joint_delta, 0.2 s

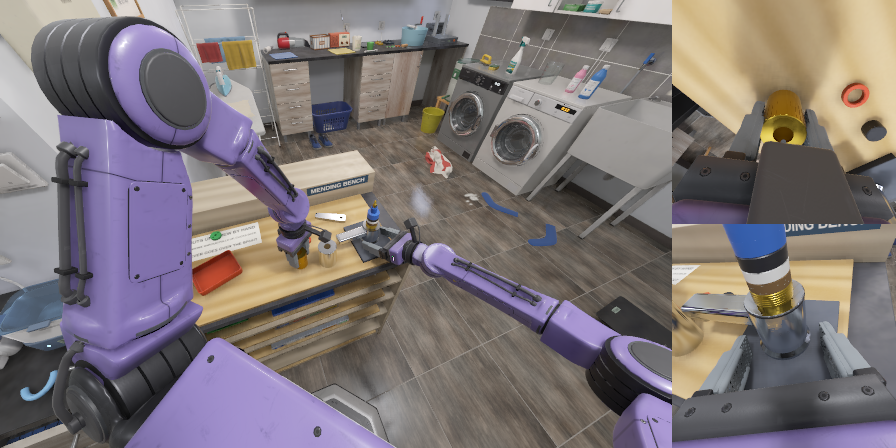R joints 77 21 76 79 -30 -9 112, 581 117 41, 33 86 -39, 93 -35 0, 78. L joints 149 7 -6 123 0 -30 93, 408 296 48, 0 0 -100, 100 -5 0, 44. Torso joints 756. Base. Head 26 48. Camera 116 33 611, 60 29 -74, 44 -90 0

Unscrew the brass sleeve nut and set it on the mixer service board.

R502486481481501494507500 L492503501490502493501514 T499 B500500500
